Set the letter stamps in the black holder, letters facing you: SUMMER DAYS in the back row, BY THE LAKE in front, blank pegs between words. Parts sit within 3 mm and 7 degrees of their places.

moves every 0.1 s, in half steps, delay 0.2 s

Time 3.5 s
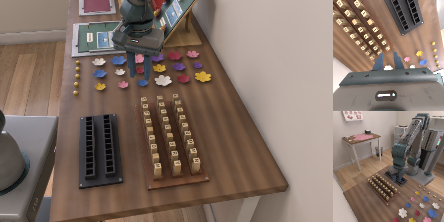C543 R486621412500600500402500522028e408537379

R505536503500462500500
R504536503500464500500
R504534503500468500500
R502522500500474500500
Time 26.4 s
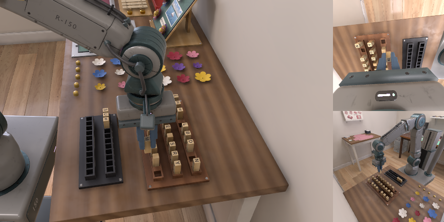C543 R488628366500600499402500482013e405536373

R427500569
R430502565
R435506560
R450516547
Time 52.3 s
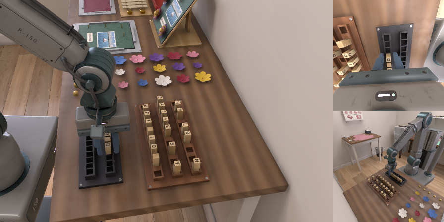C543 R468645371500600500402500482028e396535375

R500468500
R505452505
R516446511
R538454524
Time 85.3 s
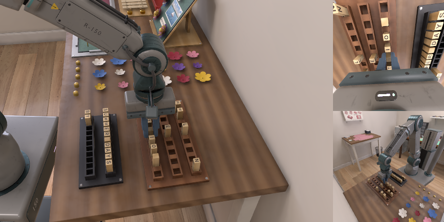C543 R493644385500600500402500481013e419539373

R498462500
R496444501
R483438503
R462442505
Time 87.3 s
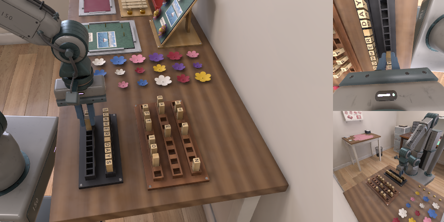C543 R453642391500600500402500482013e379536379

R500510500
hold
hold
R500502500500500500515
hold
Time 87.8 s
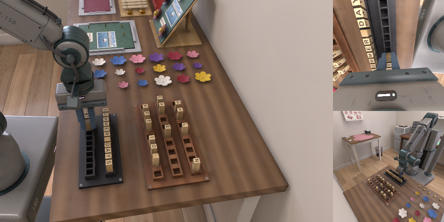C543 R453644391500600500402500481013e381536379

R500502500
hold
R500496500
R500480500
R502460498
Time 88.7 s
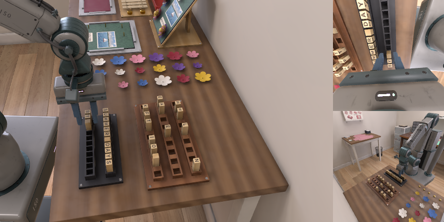C543 R454637391500600500402500481028e378536379

R591492502
R591498504
R591500504
R591502504
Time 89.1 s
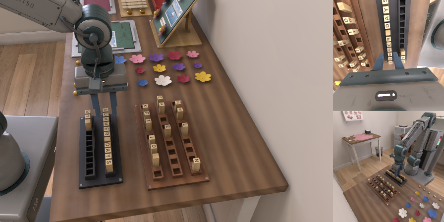C543 R470632391500600500402500481028e394535377

R581506504
R567512503
R542526502
R522540500
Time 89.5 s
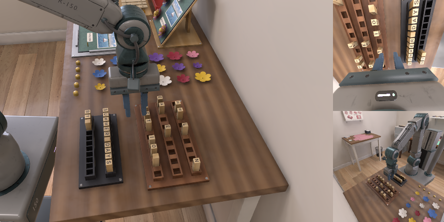C543 R487633392500600500402500481028e411537375

R506546501
R502542500
R500530500
R500518500
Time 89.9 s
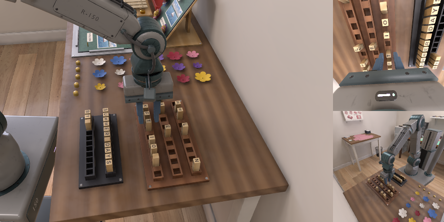C543 R491641392500600500402500482028e417539374

hold
hold
hold
R498500500500500500472
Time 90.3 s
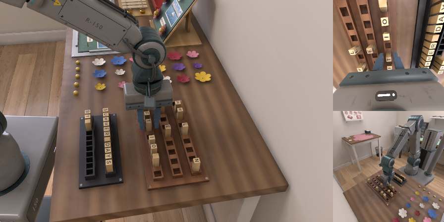C543 R491644392500600500402500481028e419539374

hold
hold
hold
R500492500
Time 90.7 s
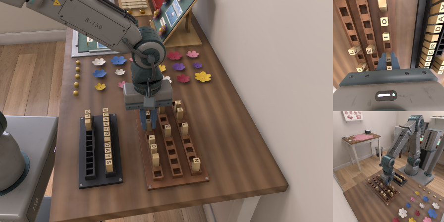C543 R491644392500600500402500481013e419539374

R500480500
R500462500
R498446500
R484438497
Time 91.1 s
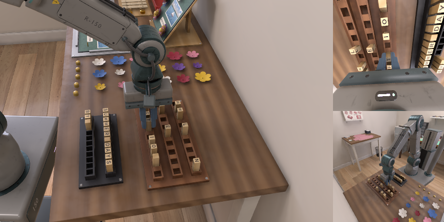C543 R491641392500600500402500482013e416538374

R465442493
R437458489
R413474486
R399486484
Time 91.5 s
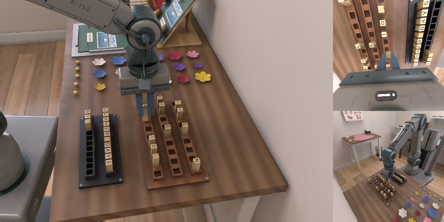C543 R487630391501600500402500481013e405536375

R395494483
R399500484
R405506485
R427518487e430510514
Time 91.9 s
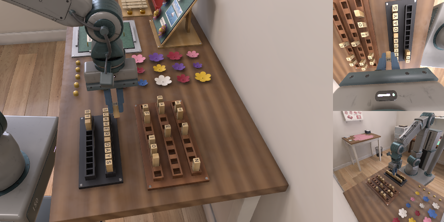C543 R467628388501600500402501482013e383536378

R456530493
R482540496
R496546499
R500544500
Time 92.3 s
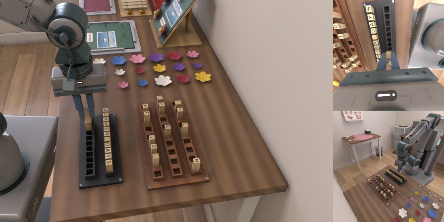C543 R454632387500600500402500482013e374537380

R500538500
R500530500
R500524500
R500520500
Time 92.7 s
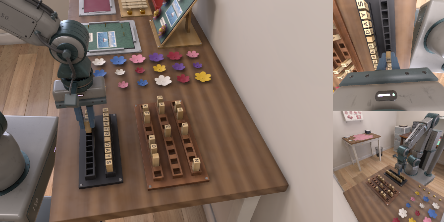C543 R453641386500600500402500482013e379536379

R500516500
R500510500
hold
hold
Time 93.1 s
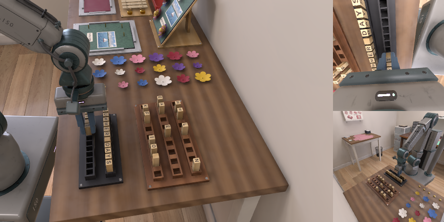C543 R453644387500600500402500482013e381536379

R500502500500500500515
hold
hold
hold
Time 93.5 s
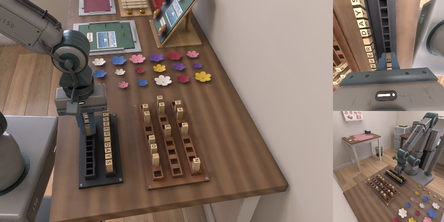C543 R453645387500600500402500481028e381536379

R500496498
R500480498
R502460500
R513448507
R528448514
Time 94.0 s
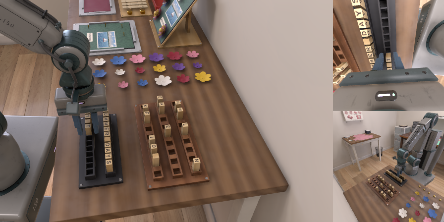C543 R453642386500600500402500482028e379536379

R554462523
R577478532
R590492539
R592498541
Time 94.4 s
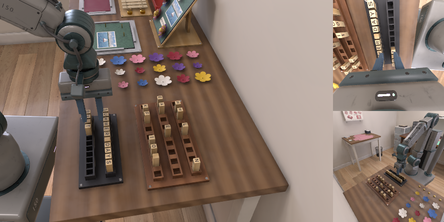C543 R463633391500600499402500481028e385535378

R592500541
R592502539
R592500539
R590500539
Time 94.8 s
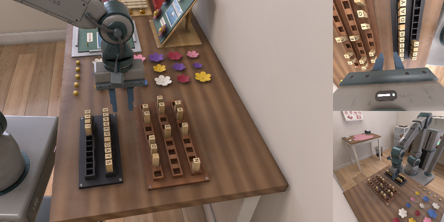C543 R480633398500600499402500482028e406536376

R592500539
R590502539
R580506537
R565512530
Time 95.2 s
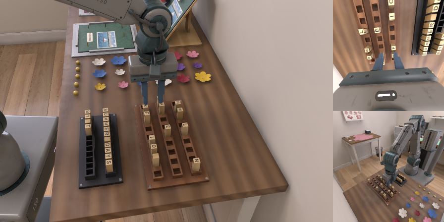C543 R501633406500600499402500481028e425541376

R541526519
R521540508
R506546501
R502542500
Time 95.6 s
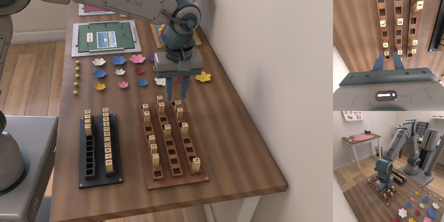C543 R510636410500600499402500482028e436546378

R500530500
R500516500
R498506500
R500502500
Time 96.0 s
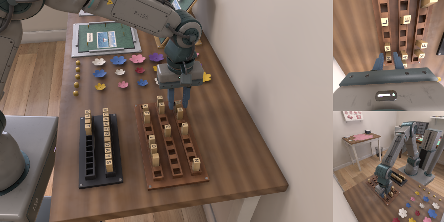C543 R511644410500600499402500481028e438547378

hold
hold
R500500500500500500472
hold
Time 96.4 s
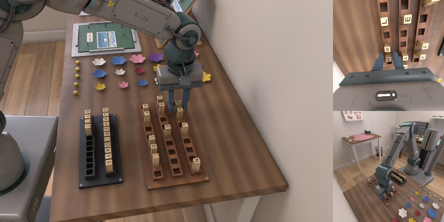C543 R511644410500600499402500481028e438547378

hold
hold
R500494500
R500482500
R498462500
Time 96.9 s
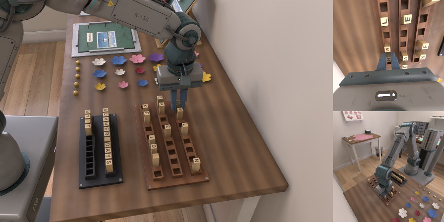C543 R511644410500600499402500481013e438547378

R496444497
R486436491
R467442481
R441456470
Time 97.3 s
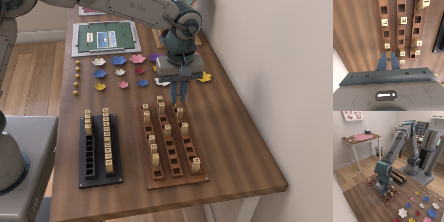C543 R510634410500600499402500482013e434545377

R417472457
R404486450
R401494447
R400500449
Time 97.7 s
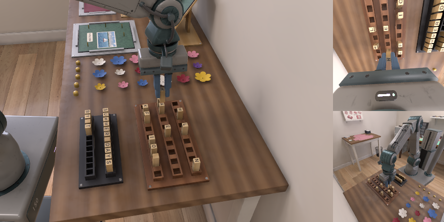C543 R495628402501600500402501481013e416538376

R398500449
R401500447
R401498447
R404502450
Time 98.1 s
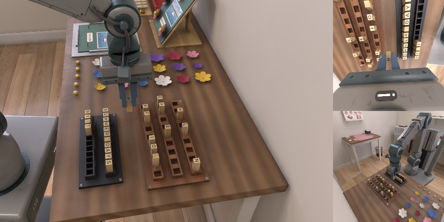C543 R472628391501600500402501482013e394535377

R411506455
R431516466
R460528478
R484540489
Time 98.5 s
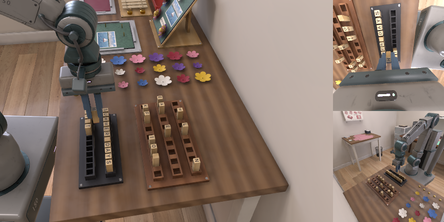C543 R456629384501600500402501481013e375537380

R496548497
R500544500
R500538500
R500530500
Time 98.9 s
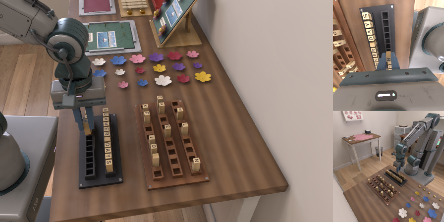C543 R454638382500600500402500482013e377536379

R500524500
R500520500
R500516500
R500510500
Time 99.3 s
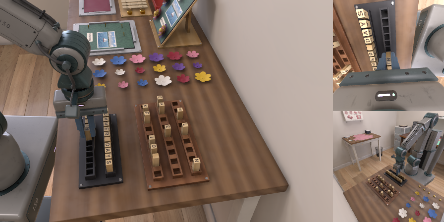C543 R454643382500600500402500481013e381536379

hold
hold
R500502500500500500515
hold
hold
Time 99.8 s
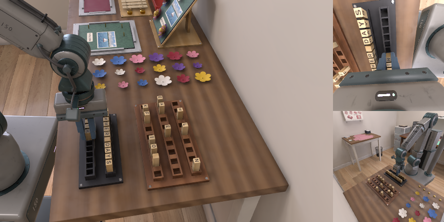C543 R454644382500600500402500481024e382536378

hold
R500490500
R500470500
R507452506e475504511
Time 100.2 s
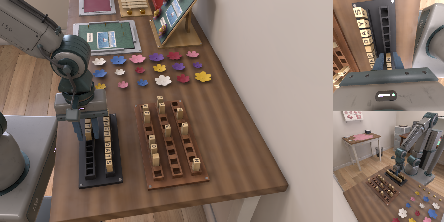C543 R454644382500600499402500481028e381536378

R518444514
R539454528
R562470547
R578488561
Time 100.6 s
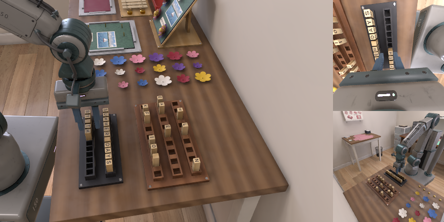C543 R459633386500600499402500482028e379536380

R583496566
R583500564
R585500564
R585502566
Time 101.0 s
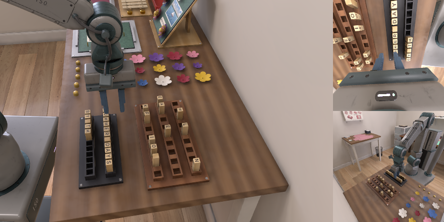C543 R474632397500600499402500481028e398535377

R585500566
R578504561
R569508553
R549520539
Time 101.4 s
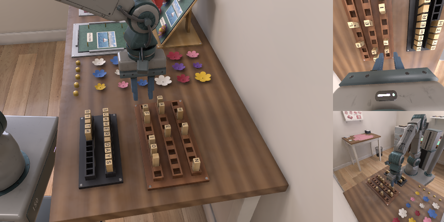C543 R491633410500600499402500482028e418539377

R528534522
R511544508
R504546503
R500536500
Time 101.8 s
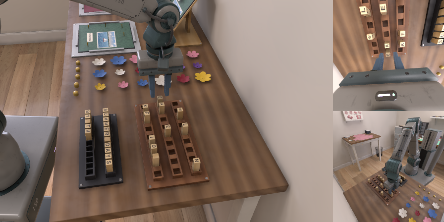C543 R498639415500600499402500481028e428542378

R498522498
R500510498
R500504500
hold
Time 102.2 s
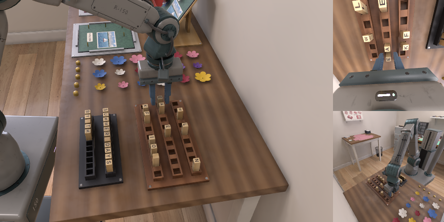C543 R498644415500600499402500481028e431543378

hold
hold
R500500500500500500472
hold
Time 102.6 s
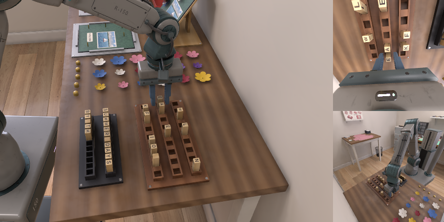C543 R498644416500600499402500481028e431543378

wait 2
R500498500
R500488500
R500474498
R498452498
